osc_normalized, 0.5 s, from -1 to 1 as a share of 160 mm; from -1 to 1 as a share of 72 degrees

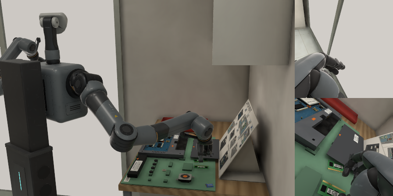R 435 -556 45, 0 1 -100, 94 35 0, 20, tips 17 22 108, 26 71 109, 6 44 75, -13 40 67. L 310 476 412, 75 -20 -63, 12 -90 43, 96, tips 17 13 122, 29 -106 123, 6 -107 125, -18 -107 121. Base. Camera -747 -1243 666, 74 63 -23, 65 -76 -3

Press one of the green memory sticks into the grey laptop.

[-0.004, -0.006, -0.061, 0.000, 0.001, 0.003, 0.60, 0.000, 0.000, 0.000, 0.000, 0.000, 0.000, 0.000, 0.000, 0.000, 0.000, 0.000, 0.000, 0.000, 0.000, 0.000, 0.000, 0.000, 0.000, -1.00, 0.000, 0.000, 0.000, 0.000, 0.000, 0.000, 0.000, 0.000, 0.000, 0.000, 0.000, 0.000, 0.000, 0.000, 0.000]
